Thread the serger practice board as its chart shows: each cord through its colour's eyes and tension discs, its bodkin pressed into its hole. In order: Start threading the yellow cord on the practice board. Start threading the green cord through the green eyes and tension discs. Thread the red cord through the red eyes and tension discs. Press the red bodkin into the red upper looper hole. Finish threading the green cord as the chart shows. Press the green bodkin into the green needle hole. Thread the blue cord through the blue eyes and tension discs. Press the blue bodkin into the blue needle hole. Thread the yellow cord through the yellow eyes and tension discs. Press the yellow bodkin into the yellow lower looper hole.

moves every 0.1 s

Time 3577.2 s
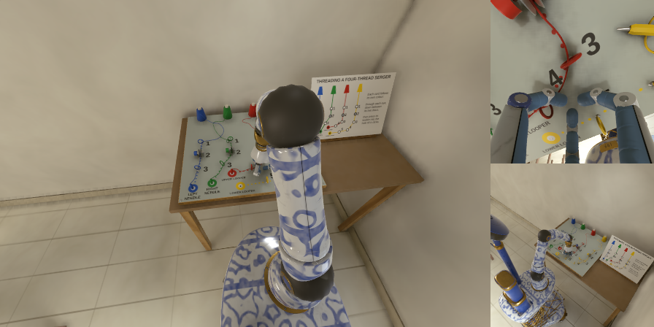C551 R517660364500600500556500417018t500483633i515508633m485508633e516544303 E494551

R501498500
R500506500
R500510500
R500507500
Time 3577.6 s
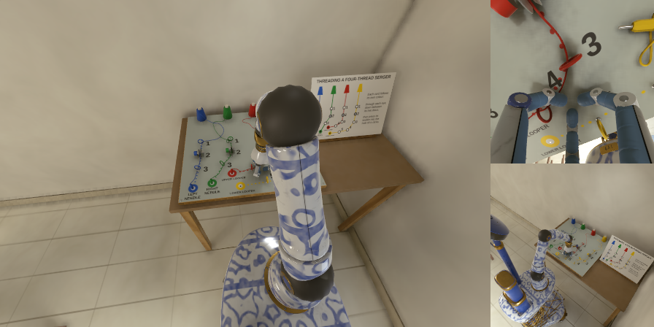C551 R518662364500600500556500417018t500483633i515508633m485508633e516545304 E494551

hold
hold
R500500500
hold
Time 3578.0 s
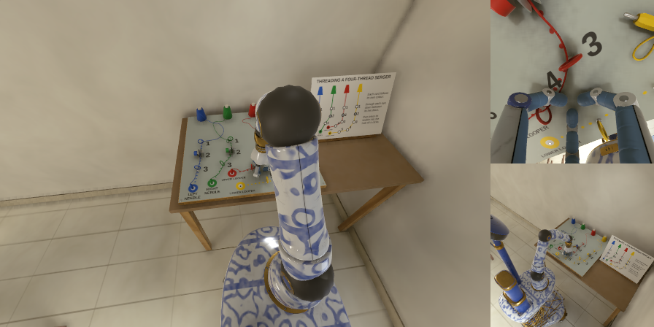C551 R518663364500600500556500417018t500483633i515508633m485508633e516545304 E494551

hold
R500499500
R500494500
R501489500500499500500
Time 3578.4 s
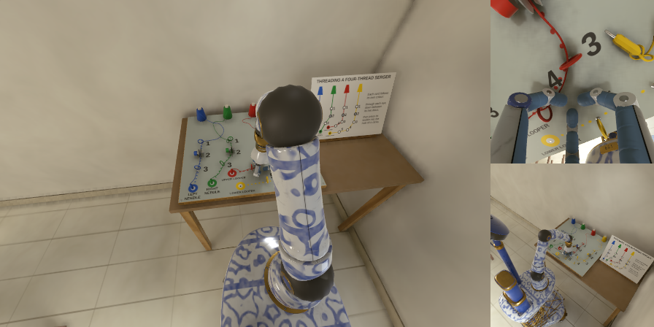C551 R518661364500600500556500417018t500483633i515508633m485508633e516545304 E494551

R505492502500493500500
R509497504500486500500
R511500505500483500500
R511500505500483500500
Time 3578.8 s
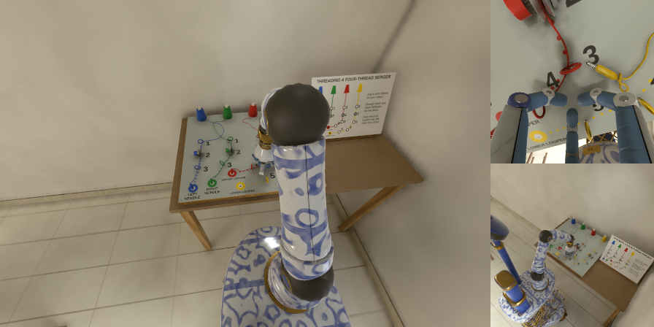C551 R521660366500600500572500431018t500483633i515508633m485508633e518544304 E494551

R511500505500483500500
R511500505500483500500
R511500505500483500500
R511500505500483500500
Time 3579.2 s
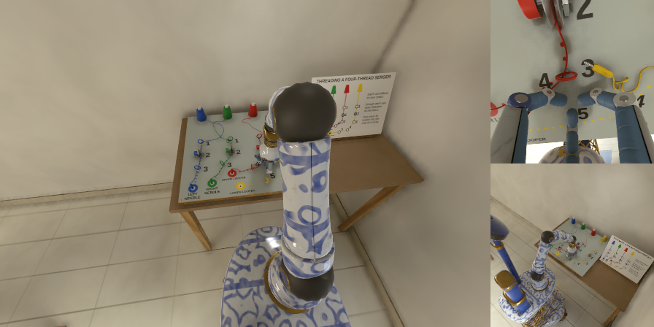C551 R526660368500600500588500452018t500483633i515508633m485508633e522545306 E494551

R511500504501483500500
R511500504501483500500
R511499505500483500500
R510500505500485500500
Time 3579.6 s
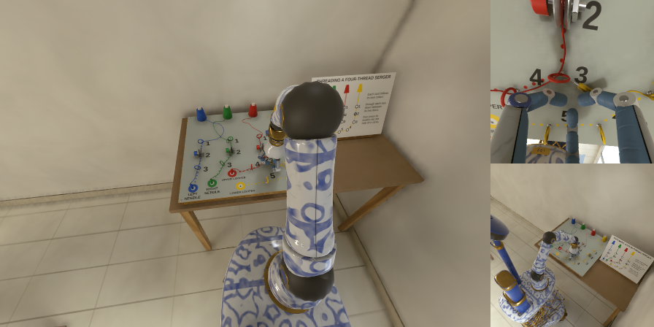C551 R531660370500600500597500476018t500483633i515508633m485508633e525545307 E494551

R506506503500491500500
R502510501
R500507500
hold
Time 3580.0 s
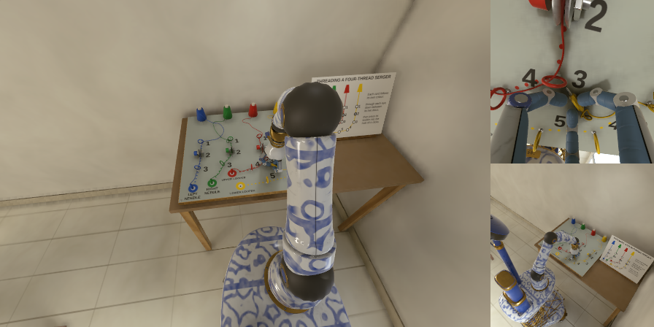C551 R532663371500600500598500481018t500483633i515508633m485508633e526547310 E494551

hold
R500500500
hold
hold
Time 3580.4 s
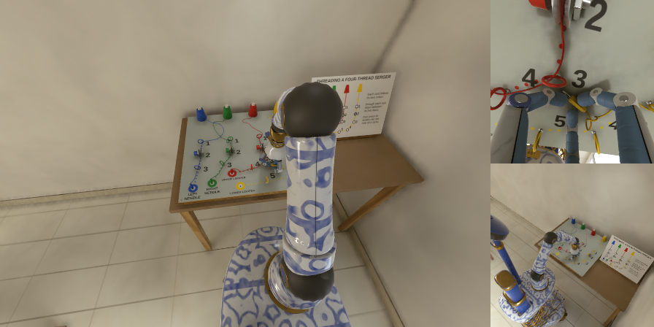C551 R532663371500600500598500481018t500483633i515508633m485508633e526547310 E494551

hold
hold
hold
R500494500
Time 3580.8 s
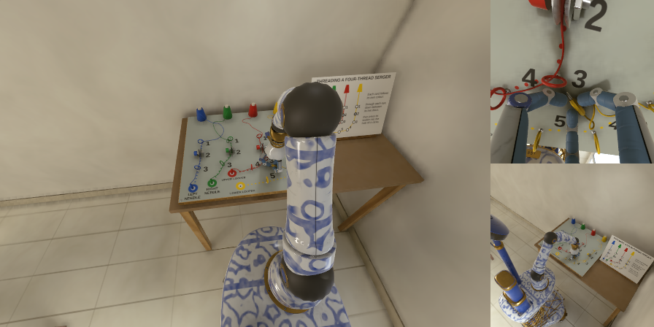C551 R532662371500600500598500481018t500483633i515508633m485508633e526547310 E494551

R500489500
R502492499
R504498499
R503505499
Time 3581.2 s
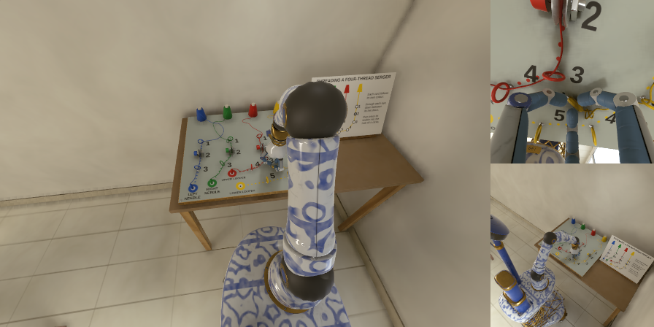C551 R533660370500600500598500481018t500483633i515508633m485508633e526546308 E494551

R501510499
R500508500
hold
hold
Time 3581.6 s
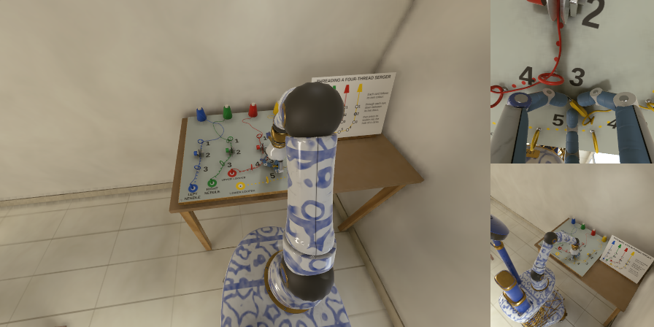C551 R533663370500600500598500481018t500483633i515508633m485508633e526547310 E494551

hold
hold
hold
hold
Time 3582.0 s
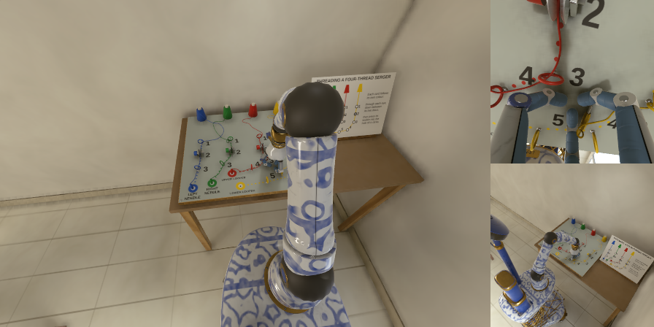C551 R533663370500600500598500481018t500483633i515508633m485508633e526547310 E494551

R500494500
R501489500
R503492498
R506498497
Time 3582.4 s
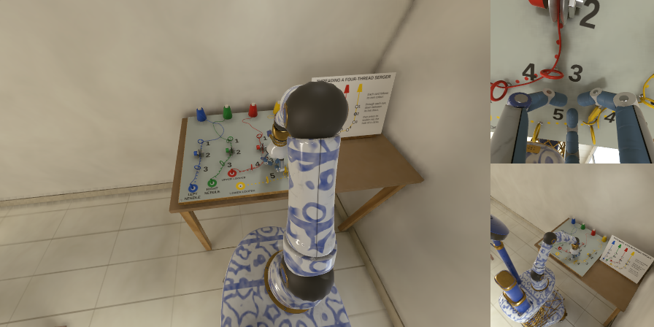C551 R534660370500600500598500481018t500483633i515508633m485508633e527545308 E494551

R505505497
R502510499
R500508500
hold
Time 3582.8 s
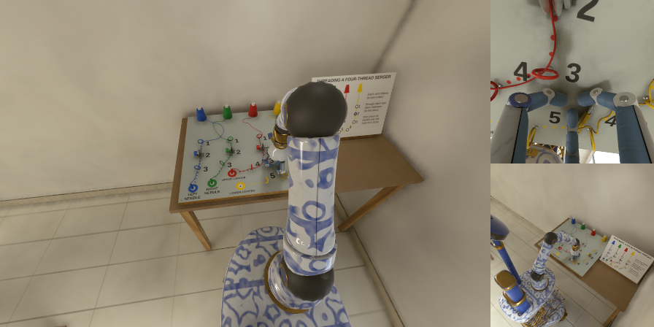C551 R535663369500600500598500481018t500483633i515508633m485508633e527546309 E494551

hold
hold
hold
hold
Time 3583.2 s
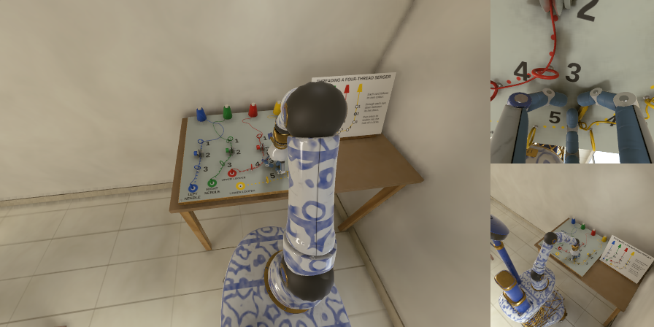C551 R535663369500600500598500481018t500483633i515508633m485508633e527546309 E494551

hold
R500499500
R500494500
R501489499
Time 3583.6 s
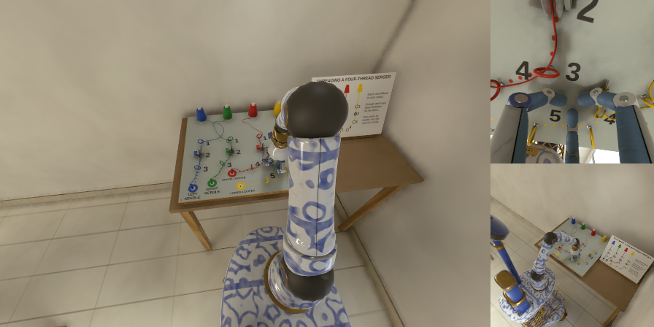C551 R535661369500600500598500481018t500483633i515508633m485508633e527546308 E494551

R507492494
R512498489
R509505492
R503510497
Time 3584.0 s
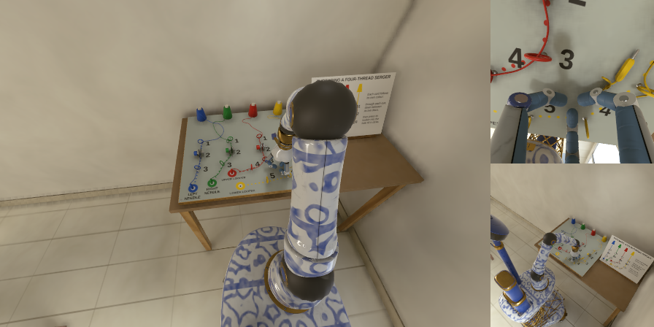C551 R538661366499600500598501481018t500483633i515508633m485508633e529544306 E494551

R500508500
hold
hold
hold
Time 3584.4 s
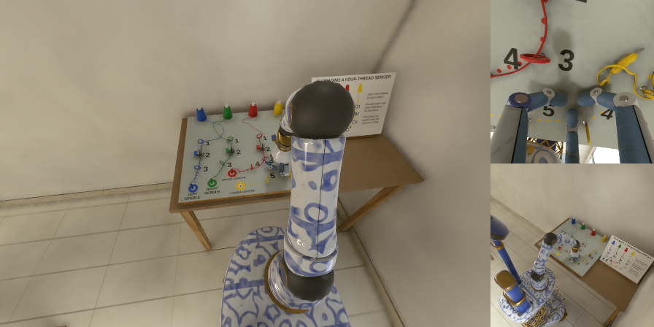C551 R538663366500600500598500481018t500483633i515508633m485508633e529545307 E494551

hold
hold
hold
R500495500
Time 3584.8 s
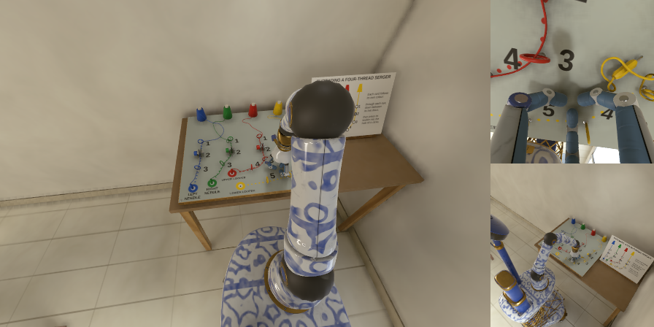C551 R538662366500600500598500481018t500483633i515508633m485508633e529545307 E494551

R503490503
R514492519
R524498533
R519506525
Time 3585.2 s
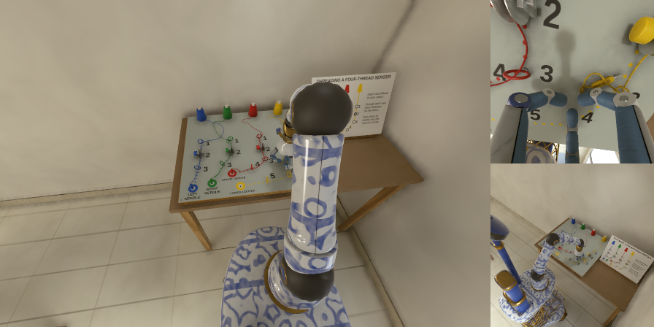C551 R545660375499600499598500481018t500483633i515508633m485508633e530547311 E494551

R507510508
R500507500501499499500
hold
R500500500
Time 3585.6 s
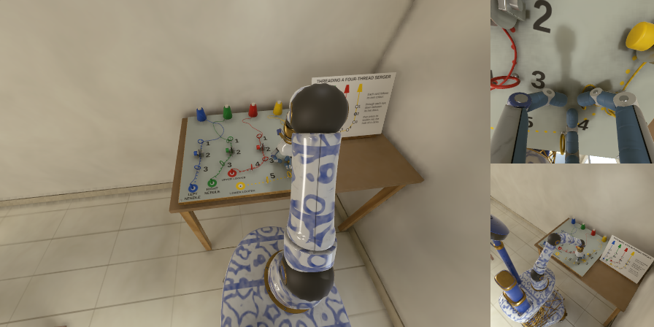C551 R546663376500600500598500482018t500483633i515508633m485508633e531549314 E494551

hold
hold
hold
hold
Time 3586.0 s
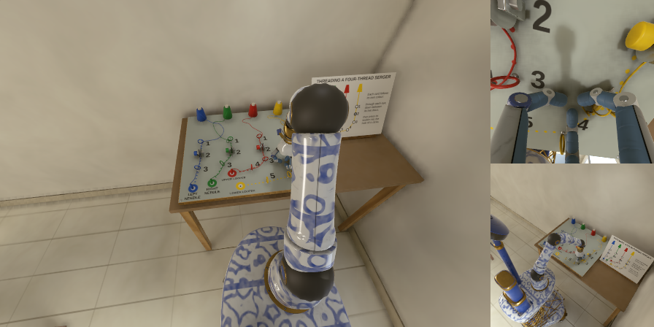C551 R546663376500600500598500482018t500483633i515508633m485508633e531549314 E494551

hold
hold
R500494500
R501489500500499500500
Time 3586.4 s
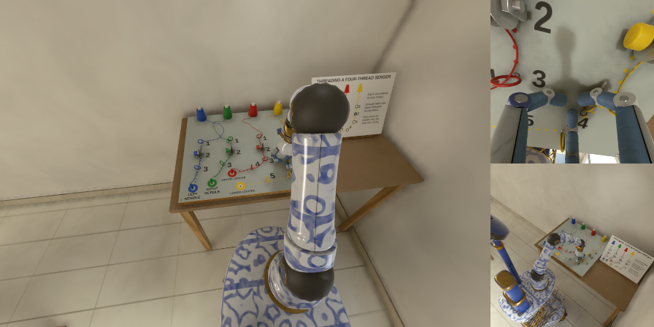C551 R546661376500600500598500482018t500483633i515508633m485508633e531549313 E494551

R506491500500493500500
R511497500500486500500
R513500499500483500500
R513501499500485500500
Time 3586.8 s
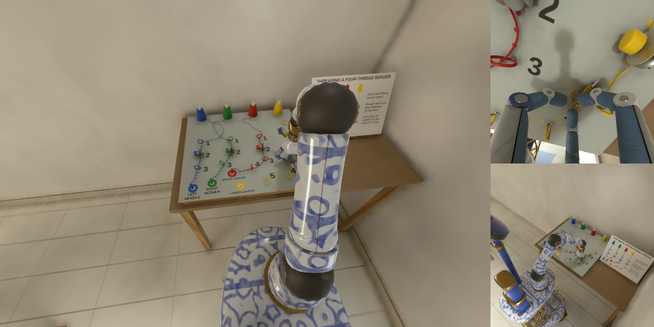C551 R550660375500600500600500502018t500483633i515508633m485508633e534548312 E494551

R508506499500491500500
R503510500
R501507500500499500500
hold
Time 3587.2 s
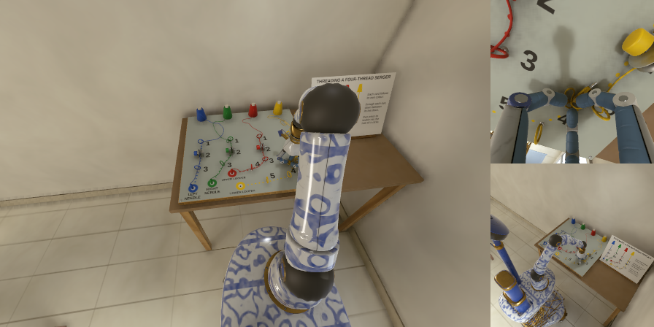C551 R552662376500600501600500508017t500483633i513507630m485508633e535549314 E494551

Ri501502503
Ri502502503
Ri503503504
hold
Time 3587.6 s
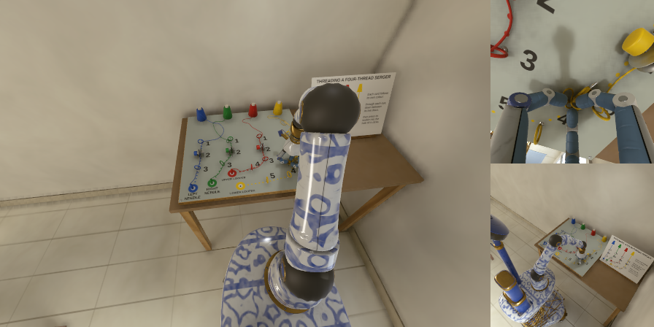C551 R552662375500600501600500508016t500483633i513507630m485508633e535549314 E494551

Ri504503505
hold
Ri505503505
Ri505503506
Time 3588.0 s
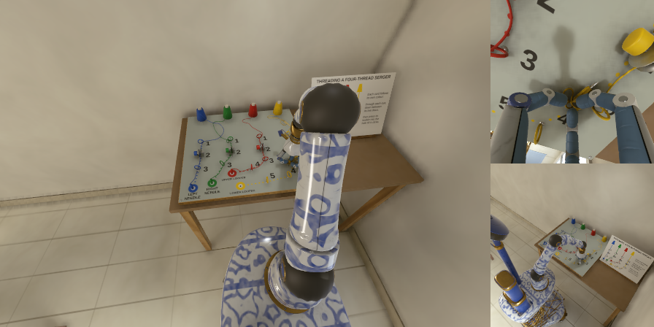C551 R552662375500600501600500508017t500483633i513508631m485508633e536549314 E494551

Ri506503506
hold
Ri507503506
R499503500
Ri507504507
